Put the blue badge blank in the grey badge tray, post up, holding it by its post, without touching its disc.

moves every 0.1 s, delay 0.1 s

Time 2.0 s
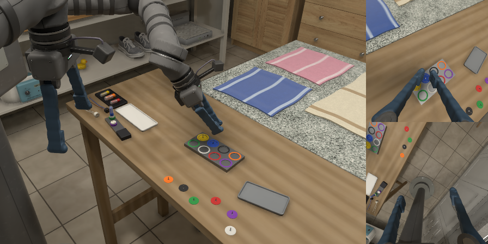C535 R446597382500600500491500400124e411545307 L525643444553585500501500400014e467574523

hold
L500501501500500500493
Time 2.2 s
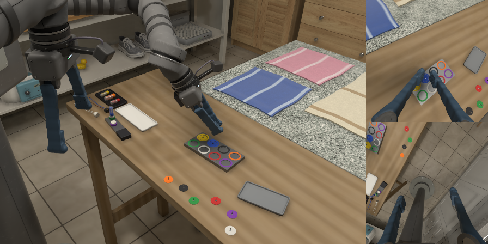C535 R446597382500600500491500400124e411545307 L525643444553585500500500400014e466574523

L501508501e501498498
L501515500e502498496
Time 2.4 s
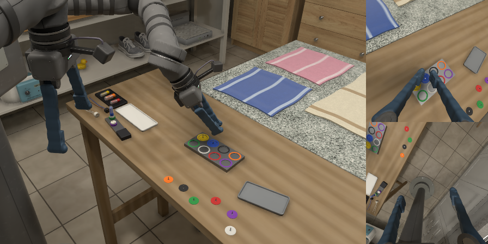C535 R446597382500600500491500400124e411545307 L525643444553585500500500400014e466575523

L501521500e502501495
L500524500e501507496
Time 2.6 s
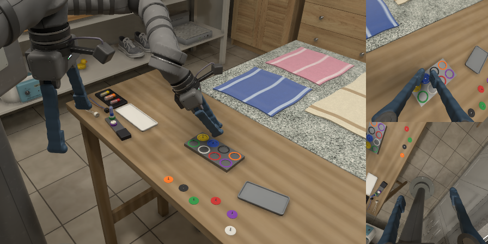C535 R446597382500600500491500400124e411545307 L525646444553585500500500400008e467574523

L499522500e500510497
L500518500
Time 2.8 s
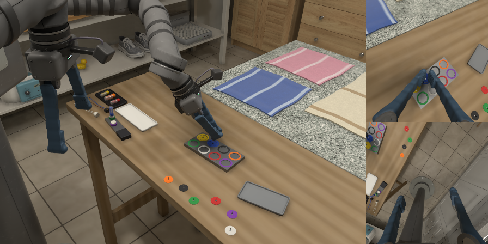C535 R446597382500600500491500400124e411545307 L525649444553585500500500400005e467575522

L500512500
L500508500
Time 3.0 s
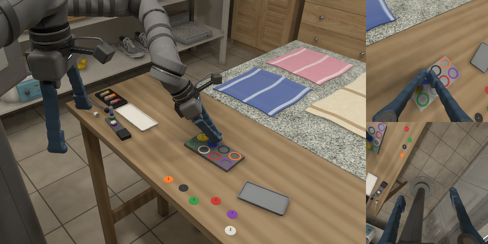C535 R446597382500600500491500400124e411545307 L525652444553585500500500400005e467576521

hold
hold
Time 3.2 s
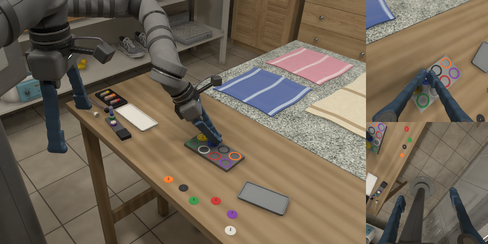C535 R446597382500600500491500400124e411545307 L525653444553585500500500400005e467577521

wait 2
L500500500500500500495
hold
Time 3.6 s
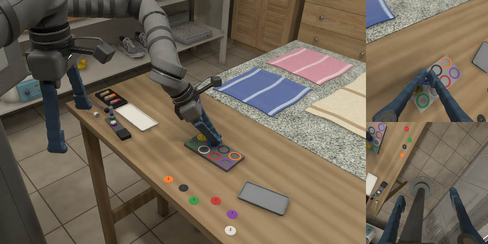C535 R446597382500600500491500400124e411545307 L525654444553585500500500400005e467578521

hold
hold
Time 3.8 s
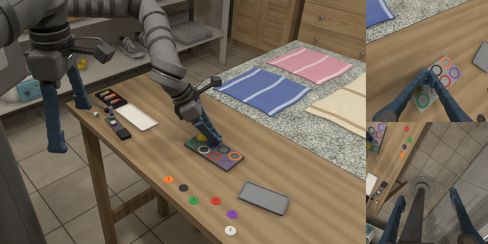C535 R446597382500600500491500400124e411545307 L525654444553585500500500400001e467578521

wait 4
L500497500
L500493500
L502486496
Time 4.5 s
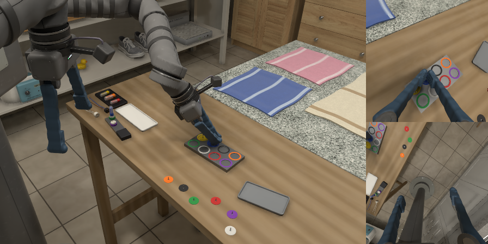C535 R446597382500600500491500400124e411545307 L525654444553585500500500400001e467578521

L505482491
L511480480
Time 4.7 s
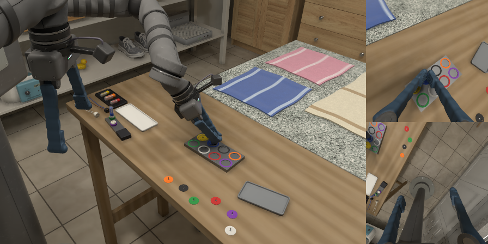C535 R446597382500600500491500400124e411545307 L525652444553585500500500400001e467577521

L517480469
L523483457e513489454
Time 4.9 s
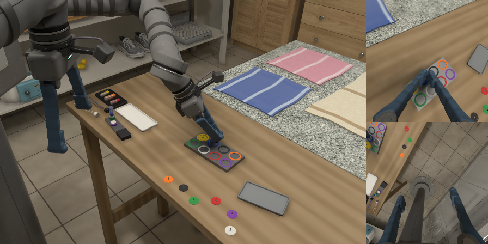C535 R446597382500600500491500400124e411545307 L526649441553585500500500400001e468575519

L527487449e513487444
L530490445
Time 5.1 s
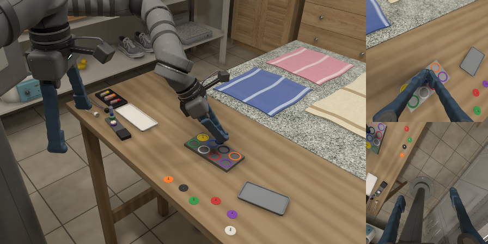C535 R446597382500600500491500400124e411545307 L529646435553585500500500400001e470573513

L530494443
L531497443
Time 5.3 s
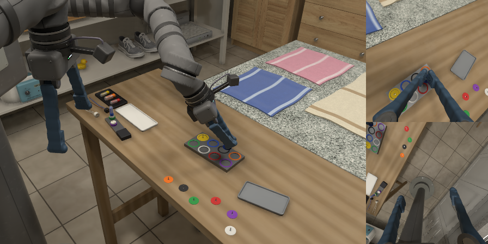C535 R446597382500600500491500400124e411545307 L534644427553585500500500400001e472571503

L531500442
L530504444
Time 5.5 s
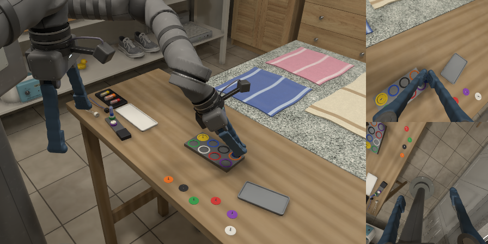C535 R446597382500600500491500400124e411545307 L539643417552585500501500400001e473571492

L528507447
L524511454
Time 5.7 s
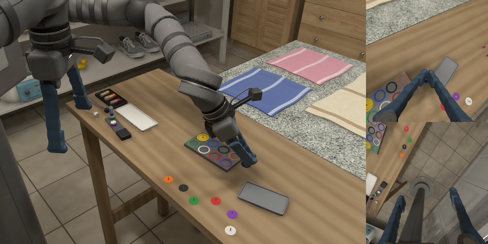C535 R446597382500600500491500400124e411545307 L544644408552585500501500400001e472573481

L520513463
L514514474
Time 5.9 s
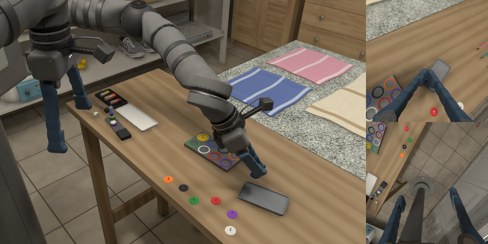C535 R446597382500600500491500400124e411545307 L548645400552585500501500400001e470575469

L508514485500500499500
L504510493
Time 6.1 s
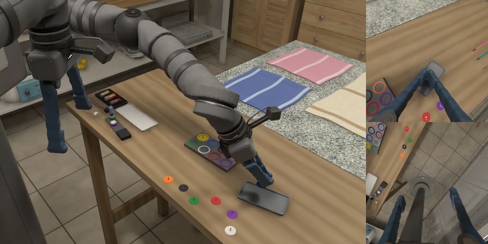C535 R446597382500600500491500400124e411545307 L551647395552585500500500400001e467578461

hold
hold
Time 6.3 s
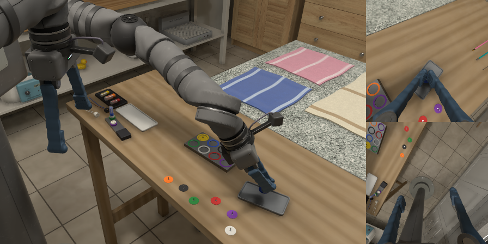C535 R446597382500600500491500400124e411545307 L552649393553585500501500400001e466579457

hold
hold
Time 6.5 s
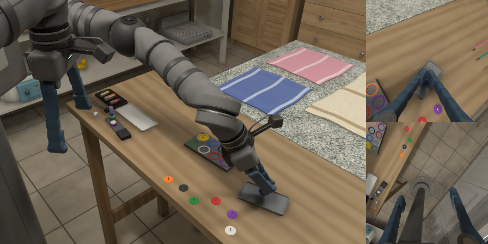C535 R446597382500600500491500400124e411545307 L552650393553585500500500400001e466579457

L500505500
L500510500
L500513500
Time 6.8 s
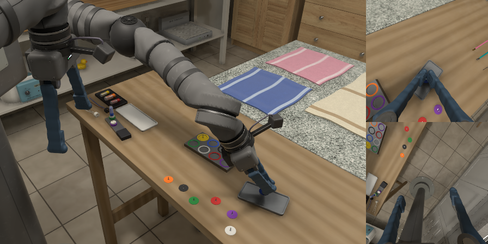C535 R446597382500600500491500400124e411545307 L552650393553585500501500400001e466580457

L501512500
L500509499
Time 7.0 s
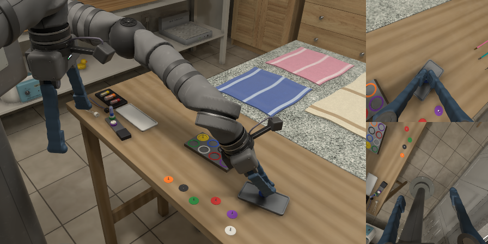C535 R446597382500600500491500400124e411545307 L552652393553585500501500400001e465581456

L500506499
hold
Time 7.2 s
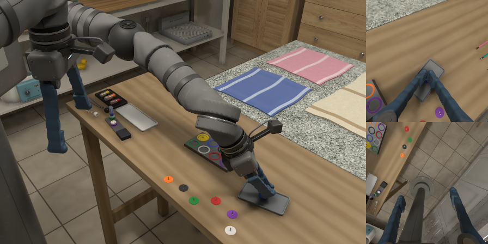C535 R446597382500600500491500400124e411545307 L552654393553585500501500400001e465582455

L500501500
hold
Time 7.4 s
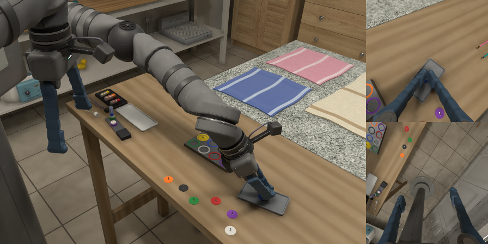C535 R446597382500600500491500400124e411545307 L552654393553585500501500400001e464582455

hold
L500500500500500500510
L500500500500500500503
L500498500
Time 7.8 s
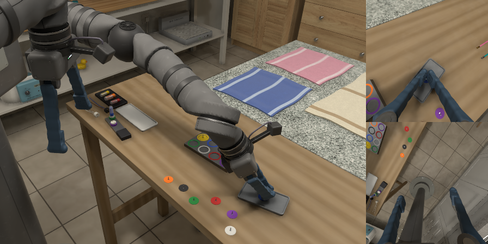C535 R446597382500600500491500400124e411545307 L552655393553585500501500400001e464582455

L500494500
L500486500500500500540
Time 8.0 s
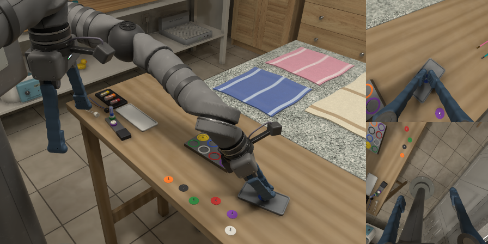C535 R446597382500600500491500400124e411545307 L552655393553585500501500400012e464582455

L500477500500500500540
L499467501500500500540
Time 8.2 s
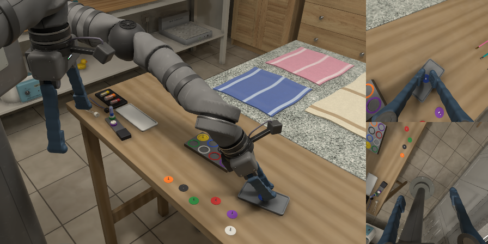C535 R446597382500600500491500400124e411545307 L552653393553585500500500400008e465581456

L498456501500500500540
L495450502500500500540e508472516
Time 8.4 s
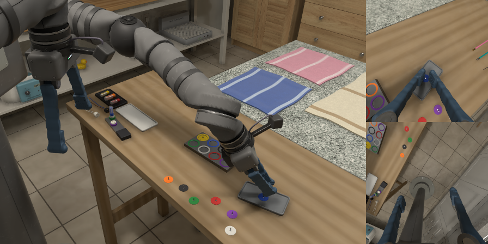C535 R446597382500600500491500400124e411545307 L552648393553585500500500400019e466579457

L491449502500500500540
L487456503500500501540
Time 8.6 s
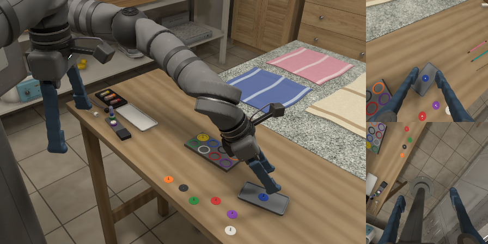C535 R446597382500600500491500400124e411545307 L551641393553585500500500400048e467574460

L484466504500500501540
L486478504500500501540
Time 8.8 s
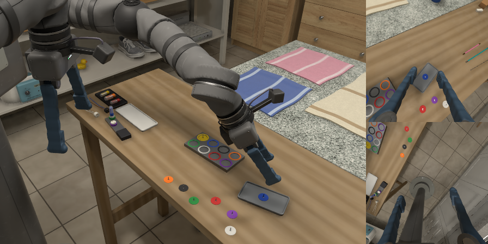C535 R446597382500600500491500400124e411545307 L550633394554584500500500400069e469569463

L491489503500500500536
hold
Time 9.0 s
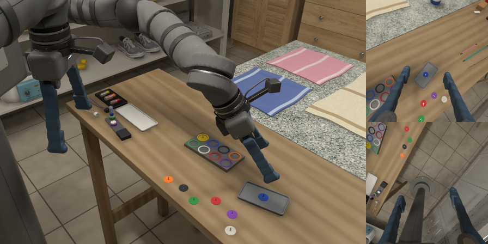C535 R446597382500600500491500400124e411545307 L547628394553585500500500400105e470566466

hold
hold
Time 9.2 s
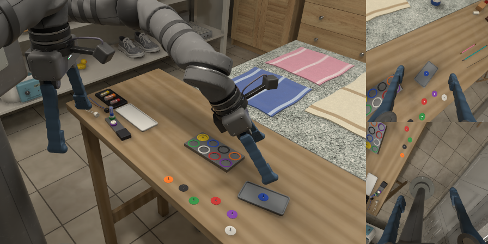C535 R446597382500600500491500400124e411545307 L546627395553585500500500400124e470565467

hold
hold
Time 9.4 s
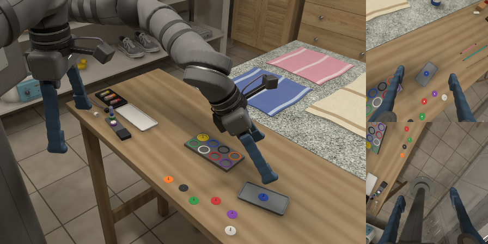C535 R446597382500600500491500400124e411545307 L546627395553585500500500400124e470565467

hold
hold
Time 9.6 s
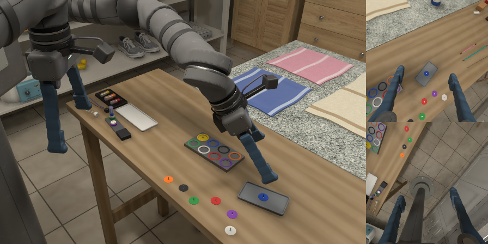C535 R446597382500600500491500400124e411545307 L546627395553585500500500400124e470565467

hold
hold
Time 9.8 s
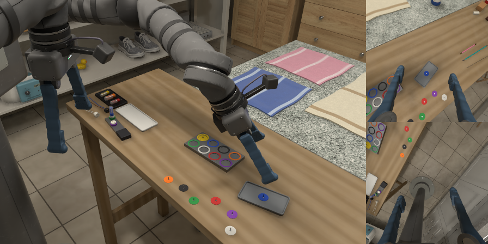C535 R446597382500600500491500400124e411545307 L546627395553585500500500400124e470565467

hold
hold
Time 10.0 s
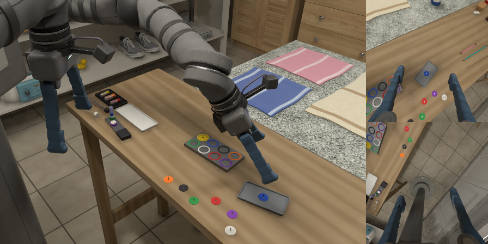C535 R446597382500600500491500400124e411545307 L546627395553585500500500400124e470565467

done
